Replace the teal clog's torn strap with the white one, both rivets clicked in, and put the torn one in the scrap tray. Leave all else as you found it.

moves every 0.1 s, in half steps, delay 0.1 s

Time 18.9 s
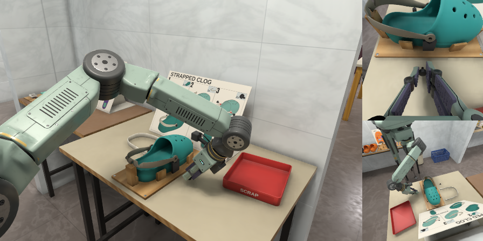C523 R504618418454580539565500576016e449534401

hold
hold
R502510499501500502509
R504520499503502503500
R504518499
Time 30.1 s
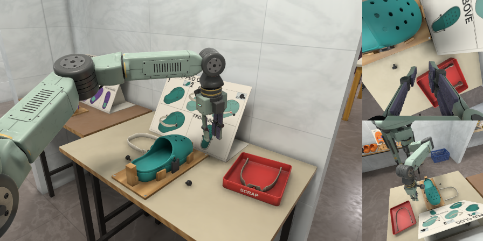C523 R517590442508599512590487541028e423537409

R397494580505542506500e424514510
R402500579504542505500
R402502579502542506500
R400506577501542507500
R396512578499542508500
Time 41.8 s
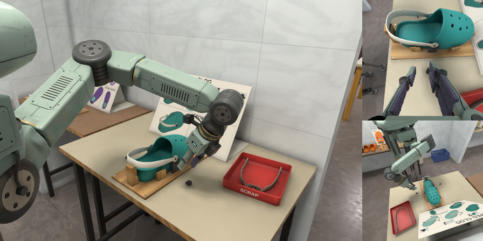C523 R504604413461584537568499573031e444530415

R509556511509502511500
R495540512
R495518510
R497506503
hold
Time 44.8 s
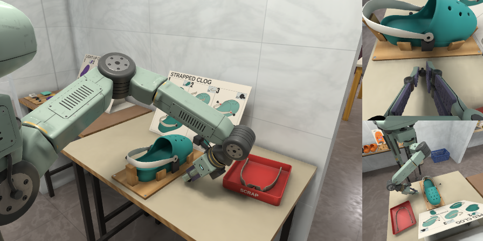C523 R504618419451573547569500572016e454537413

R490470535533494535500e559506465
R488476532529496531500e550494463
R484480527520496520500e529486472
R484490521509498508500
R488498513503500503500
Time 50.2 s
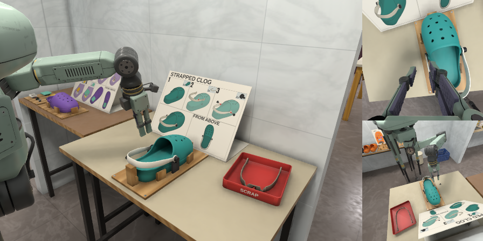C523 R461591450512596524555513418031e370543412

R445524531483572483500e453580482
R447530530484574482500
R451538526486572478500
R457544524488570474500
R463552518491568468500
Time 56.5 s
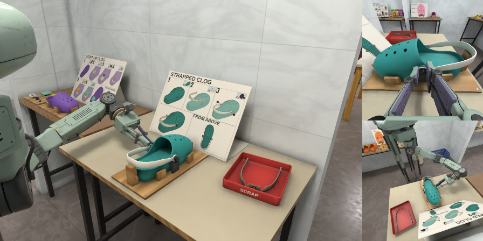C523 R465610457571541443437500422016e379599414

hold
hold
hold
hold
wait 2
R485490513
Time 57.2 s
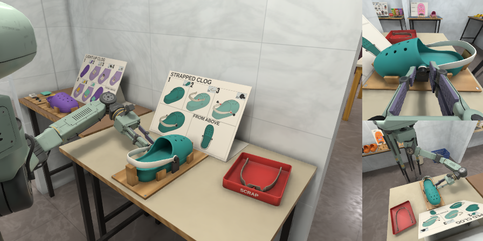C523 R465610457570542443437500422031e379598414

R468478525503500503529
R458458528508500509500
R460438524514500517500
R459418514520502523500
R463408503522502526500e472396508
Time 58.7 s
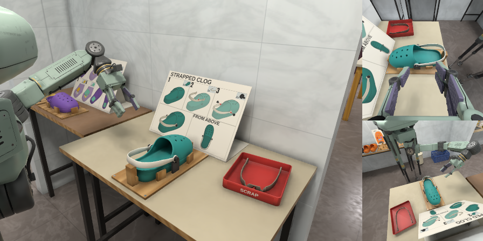C523 R448578462554571455436500423060e371564416

hold
hold
hold
hold
hold
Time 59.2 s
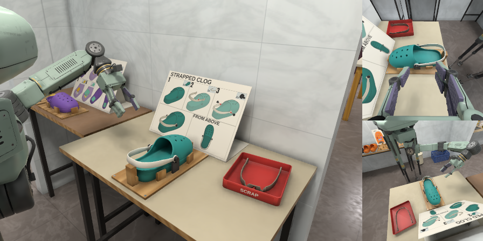C523 R449578462554571455436500423060e371564416

hold
hold
hold
hold
hold
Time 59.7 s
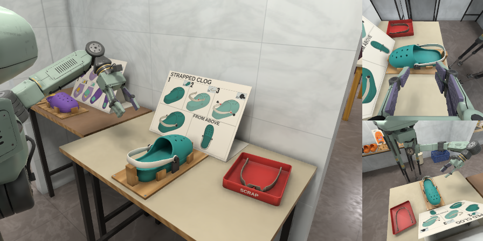C523 R449578462554571455436500423060e371564416

done
